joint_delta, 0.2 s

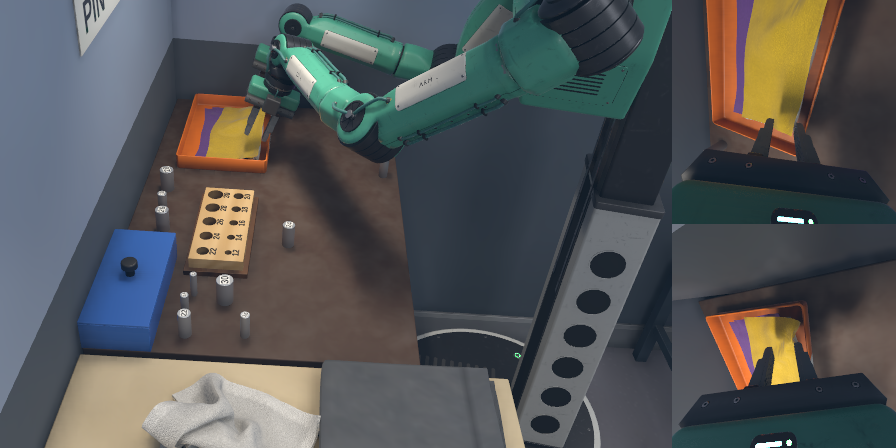R joints 21 13 -4 83 17 -83 82, 670 -315 68, 34 7 -94, -92 -17 -34, 30. L joints 45 -12 -63 56 16 -81 -20, 637 -143 70, 33 5 -94, -92 -18 -34, 30. Torso joints 796. Base. Camera 272 1252 899, 9 -80 -60, -98 -18 8

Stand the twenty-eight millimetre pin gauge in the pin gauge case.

R500503503528502469505502 L502508506535506469501502 B500500500
